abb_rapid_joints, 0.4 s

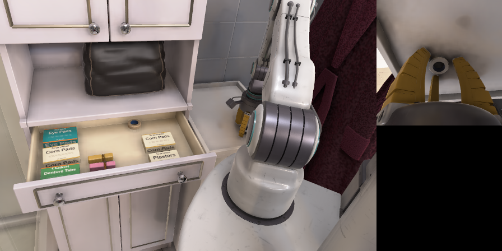R joints 74 58 101 18 48, 178 -426 763, 1 -4 -100, 84 -54 3, 56. Torso joints 492. Camera 64 442 1395, 29 -74 -61, -89 -44 11
MoveAbsJ [74.5,57.6,101.4,18.4,48.2], vmax, fine, tool0;
g_MoveTo 56.2;
Set_torso [491.5];

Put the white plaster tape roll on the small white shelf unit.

MoveAbsJ [74.4,54.2,103.1,19.9,48.3], vmax, fine, tool0;
g_MoveTo 56.3;
